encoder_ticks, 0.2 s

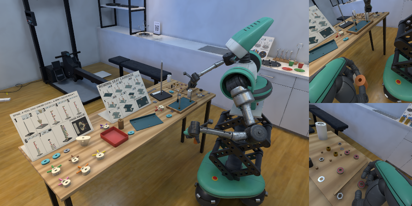R joints 81 59 -101 101 -146 82 -30, 535 -355 26, 35 3 -94, 9 -100 0, 19, tips 17 23 107, 17 70 108, 7 43 74, -10 40 66, -21 39 60. L joints -34 28 52 118 92 -99 -54, 208 400 77, -24 -25 -94, -71 71 0, 12, tips 17 -28 107, 18 -64 108, 6 -45 63, -10 -43 56, -22 -42 51. Torso joints 213. Base. Camera -54 1468 940, 40 -77 -49, -89 -46 1
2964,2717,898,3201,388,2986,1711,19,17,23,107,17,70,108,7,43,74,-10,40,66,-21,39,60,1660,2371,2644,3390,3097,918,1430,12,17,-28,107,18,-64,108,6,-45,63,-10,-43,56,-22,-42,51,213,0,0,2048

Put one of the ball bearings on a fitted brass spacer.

2956,2720,893,3193,381,2971,1712,18,17,23,107,17,70,108,7,43,74,-10,40,66,-21,39,59,1660,2371,2644,3390,3097,918,1431,0,18,-34,105,20,-54,103,6,-45,62,-11,-42,56,-22,-42,50,213,0,0,2048
